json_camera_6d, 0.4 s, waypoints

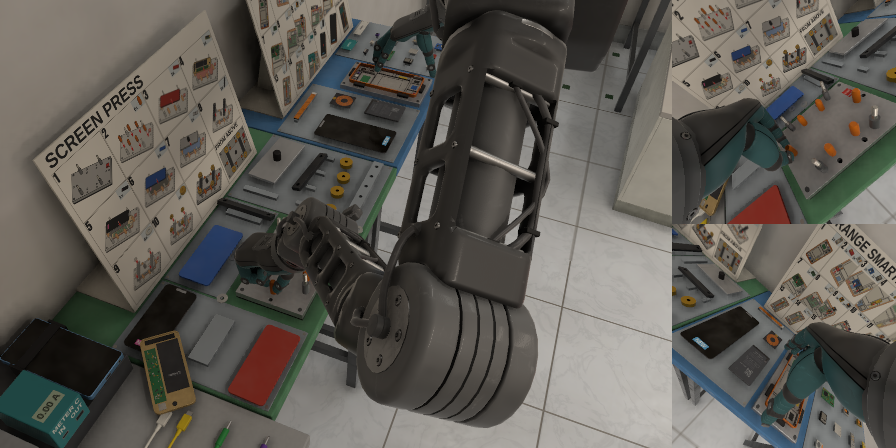R 147 -328 1279, -2 68 73, -98 -16 13, 96, tips 15 -12 123, 21 106 124, 4 106 125, -13 107 122. L -102 93 947, -2 68 73, 84 40 -36, 0, tips 16 -36 124, 17 -58 126, 7 -43 68, -10 -41 60. Base. Camera 801, 2 -68 -73
{"right": {"position": [0.147, -0.328, 1.279], "rotation": [-0.209, 0.713, -0.670, -0.978, -0.163, 0.131], "gripper": 0.096, "thumb": [0.015, -0.012, 0.123], "index": [0.021, 0.106, 0.124], "middle": [0.004, 0.106, 0.125], "ring": [-0.013, 0.107, 0.122]}, "left": {"position": [-0.102, 0.093, 0.947], "rotation": [0.540, -0.610, 0.580, 0.841, 0.404, -0.359], "gripper": 0.000, "thumb": [0.016, -0.036, 0.124], "index": [0.017, -0.058, 0.126], "middle": [0.007, -0.043, 0.068], "ring": [-0.010, -0.041, 0.060]}, "base": [0.000, 0.000, 0.000]}

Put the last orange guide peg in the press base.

{"right": {"position": [0.147, -0.328, 1.279], "rotation": [-0.209, 0.713, -0.670, -0.978, -0.163, 0.131], "gripper": 0.096, "thumb": [0.015, -0.012, 0.123], "index": [0.021, 0.106, 0.124], "middle": [0.004, 0.106, 0.125], "ring": [-0.013, 0.107, 0.122]}, "left": {"position": [-0.102, 0.097, 0.951], "rotation": [0.540, -0.610, 0.580, 0.842, 0.404, -0.359], "gripper": 0.001, "thumb": [0.016, -0.033, 0.124], "index": [0.016, -0.060, 0.126], "middle": [0.007, -0.043, 0.068], "ring": [-0.010, -0.041, 0.060]}, "base": [0.000, 0.000, 0.000]}
